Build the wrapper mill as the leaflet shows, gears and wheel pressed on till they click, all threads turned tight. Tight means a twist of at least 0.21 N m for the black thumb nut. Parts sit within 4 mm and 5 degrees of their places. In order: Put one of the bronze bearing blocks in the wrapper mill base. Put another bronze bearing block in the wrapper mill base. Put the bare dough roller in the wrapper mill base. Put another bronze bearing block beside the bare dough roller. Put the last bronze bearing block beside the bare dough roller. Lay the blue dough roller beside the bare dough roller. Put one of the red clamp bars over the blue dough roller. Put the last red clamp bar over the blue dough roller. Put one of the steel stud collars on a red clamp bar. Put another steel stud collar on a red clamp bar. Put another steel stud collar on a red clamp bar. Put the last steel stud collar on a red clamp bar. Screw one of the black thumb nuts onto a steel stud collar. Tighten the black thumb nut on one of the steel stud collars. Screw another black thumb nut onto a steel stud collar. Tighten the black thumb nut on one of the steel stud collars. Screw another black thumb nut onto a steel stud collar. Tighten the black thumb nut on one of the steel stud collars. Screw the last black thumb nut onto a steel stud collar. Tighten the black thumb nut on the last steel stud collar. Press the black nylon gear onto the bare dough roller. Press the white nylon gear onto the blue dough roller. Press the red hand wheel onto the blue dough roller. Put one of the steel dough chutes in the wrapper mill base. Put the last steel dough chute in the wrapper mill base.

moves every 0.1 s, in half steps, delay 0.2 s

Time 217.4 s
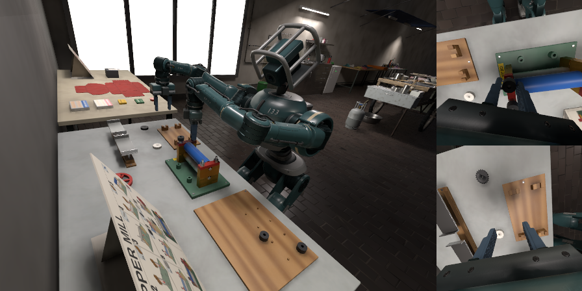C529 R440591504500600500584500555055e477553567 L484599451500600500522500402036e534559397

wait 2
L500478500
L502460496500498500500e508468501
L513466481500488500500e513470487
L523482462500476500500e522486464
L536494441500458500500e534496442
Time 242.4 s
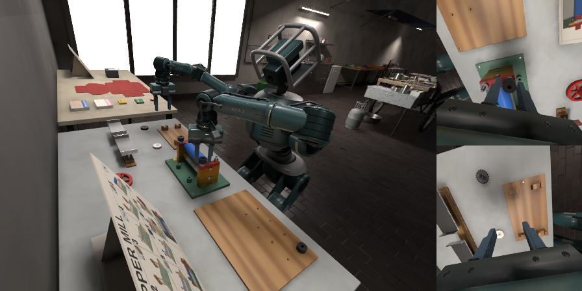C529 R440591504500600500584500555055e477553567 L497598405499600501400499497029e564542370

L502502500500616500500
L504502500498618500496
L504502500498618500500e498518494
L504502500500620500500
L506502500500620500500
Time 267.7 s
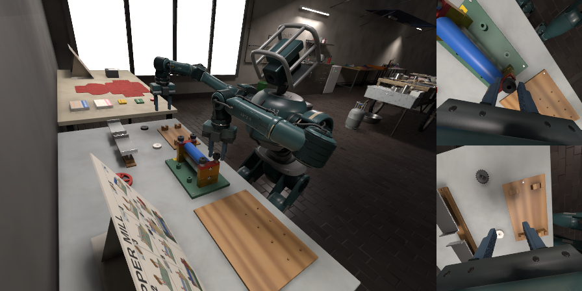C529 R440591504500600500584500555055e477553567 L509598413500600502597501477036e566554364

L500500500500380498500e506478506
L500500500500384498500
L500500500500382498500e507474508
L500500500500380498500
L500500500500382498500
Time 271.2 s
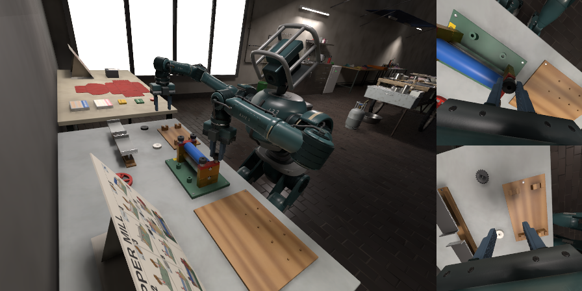C529 R440591504500600500584500555055e477553567 L509598413500600501575501434027e565556364

L500500498502618502500
L498500498502610502500
L498500498502566502500
L498500500502524502500
hold
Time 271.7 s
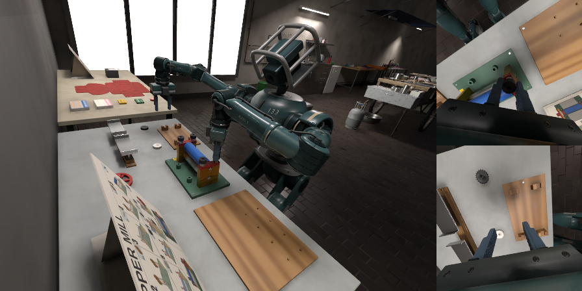C529 R440591504500600500584500555055e477553567 L509599413500600501475501403027e563561364

hold
L500500500502448500510
L500500500502398500509e508484499
L500500500500384500500
L500500500500384498500e506478502
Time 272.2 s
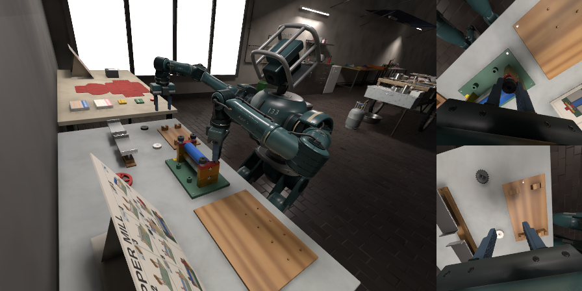C529 R440591504500600500584500555055e477553567 L509599413500600501479501402028e563561364

L500500500502382498500
L500500500500380500500
L500500500500382498500e506482502
L500500500500382498500
L500500500500382498500
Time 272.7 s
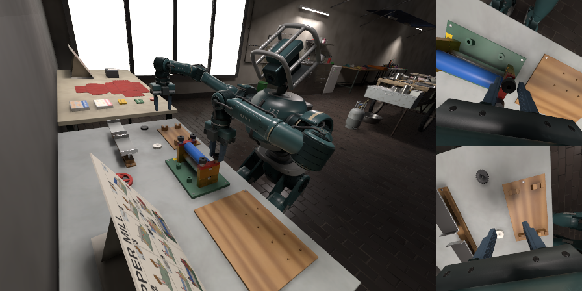C529 R440591504500600500584500555055e477553567 L509599413499600501579502439036e565556364

L500500500500384498500e506480504
L500500500500382498500
L500500500500382498500e508476503
L500500500500380500500
L500500500500382498500
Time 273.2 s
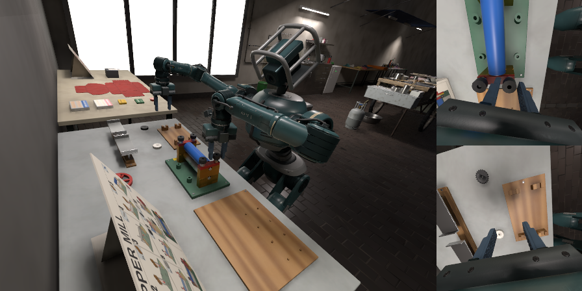C529 R440591504500600500584500555055e477553567 L509599413500600501590500544036e567551365

L500500500500382498500e507476508
L500500500500382498500
L500500500500382498500
L500500500500384498500e507474510
L500498500500382500500
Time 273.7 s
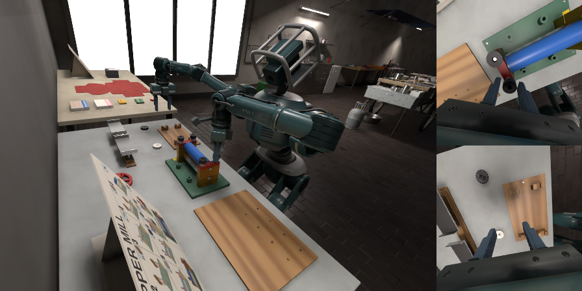C529 R440591504500600500584500555055e477553567 L509599413500600501498499600036e569545366

L500498500500382500500e509470511
L500500500500382498500
L500500500500384498500
L500502500500384498500e507470516
L500500500500400498487
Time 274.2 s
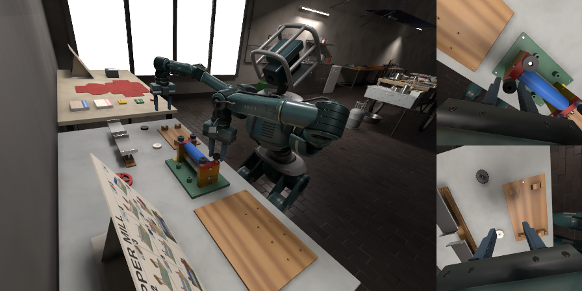C529 R440591504500600500584500555055e477553567 L509598413500600502409499541036e570537369

L500498500500482500500
L500500500500570502500
L502502500500610502500e497526486
L502502500500618502500
L502502500500618502496
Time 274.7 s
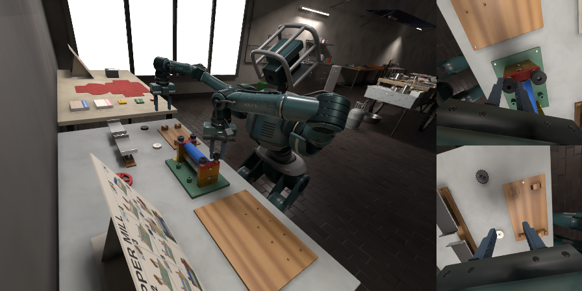C529 R440591504500600500584500555055e477553567 L509598413500600502400499505026e571535371

L502502500500618500500e493528486
L502502500500616500500
L502502500500618500500e495524490
L502502498500618500500
L502500498500618502500
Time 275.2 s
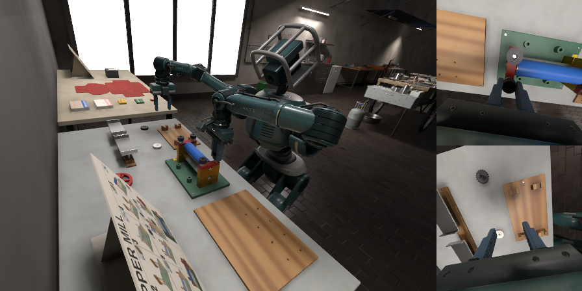C529 R440591504500600500584500555055e477553567 L509599413499600501460499592026e569543367

L502500498500618502500e495522492
L502500498500618500500
L502500498500618500500
L502500498500618502500e496520494
L502500498500618502500
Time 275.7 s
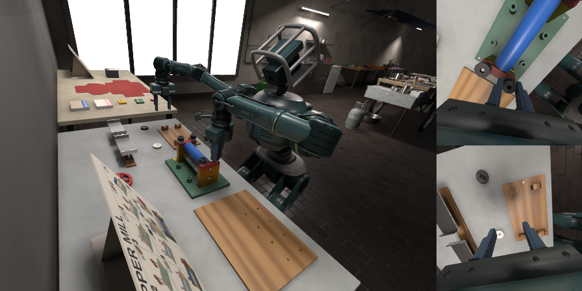C529 R440591504500600500584500555055e477553567 L509599413499600502566499575025e567549365

L500500498500618502500
L500500498500618502500e496520496
L500500498500618504500
L500500498500616504500e500516496
L500500498500616502500
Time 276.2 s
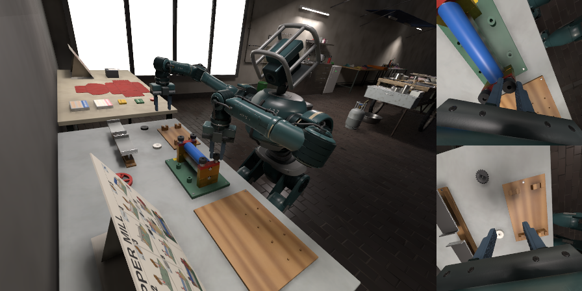C529 R440591504500600500584500555055e477553567 L509599413500600502596500474025e565555364

L500500498500618502500
L500500498500618502500e496516498
L500500498502618502500
L500500498502610502500e502512496
L500500498502570502500
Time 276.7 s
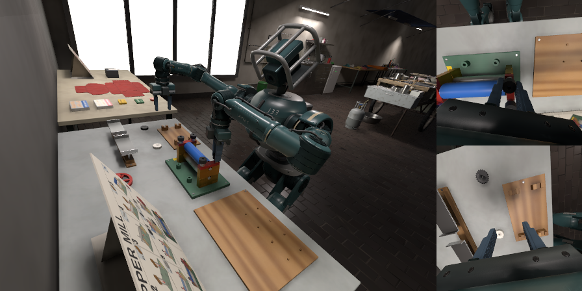C529 R440591504500600500584500555055e477553567 L509599413500600501519501402025e564560364

hold
hold
L500500498500500500500
hold
L500500498500490500511
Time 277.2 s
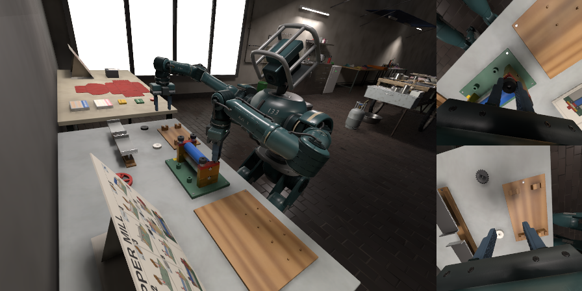C529 R440591504500600500584500555055e477553567 L509599413500600502466502406025e564561364

L500500498500448500500
L500500500500404500500
L500500502500386498500e504482502
L500500500500384498500
L500500500500382498500
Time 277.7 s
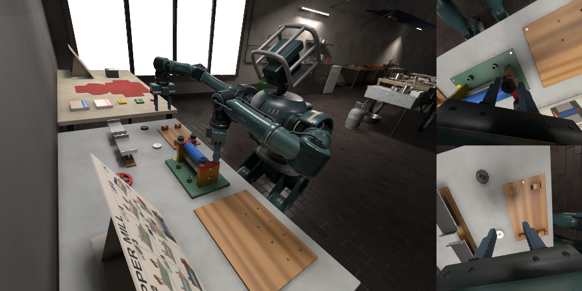C529 R440591504500600500584500555055e477553567 L509599413499600502503502400036e564561363

L500500500500382498500e506480502
L500500500500382498500
L500500500500382498500
L500500500500380500500e508476503
L500500500500382498500
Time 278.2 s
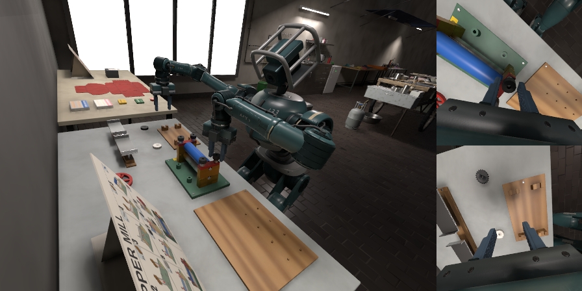C529 R440591504500600500584500555055e477553567 L509599413500600502591501459036e565556364

L500500500500382498500
L500500500500382498500e506480504
L500500500500382498500
L500500500500384498500e506476506
L500500500500382500500
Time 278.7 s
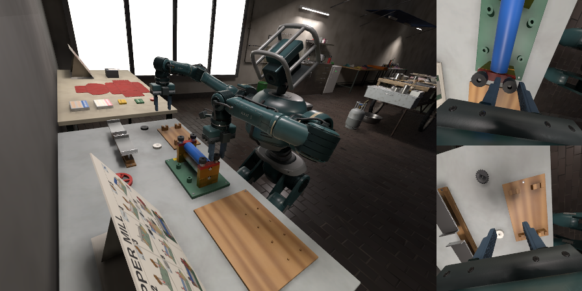C529 R440591504500600500584500555055e477553567 L509599413500600502576499565036e567550365

L502500500500384498500
L500500500500382498500e507474510
L500500500500382498500
L500498500500382498500
L500500500500380498500e507472512
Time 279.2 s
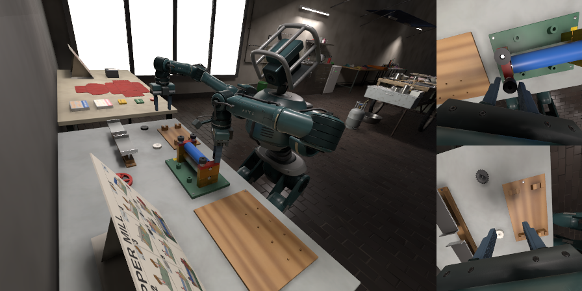C529 R440591504500600500584500555055e477553567 L509599413500600502475498597036e569544367

L500500500500380500500
L500500502500382500500e509470513
L500500500500382498500
L500500500500398498486
L500500500500482500500e502494504
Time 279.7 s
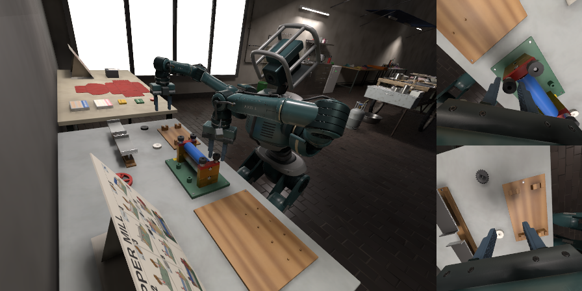C529 R440591504500600500584500555055e477553567 L509599413499600502402499519036e571536370

L500500500500572502500
L500500500500612502500
L502500500500618502500e493528484
L502500500500618502495
L502500500500620502500e495526488
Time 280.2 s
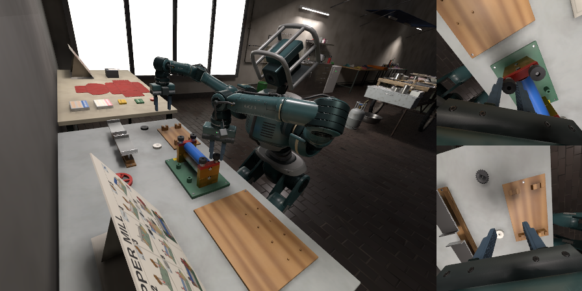C529 R440591504500600500584500555055e477553567 L509599413500600501403499525027e570537370

L502500500502618502500
L502500500502618502500
L502500500500618502500e497522490
L504500500500618500500
L504500498500618500500
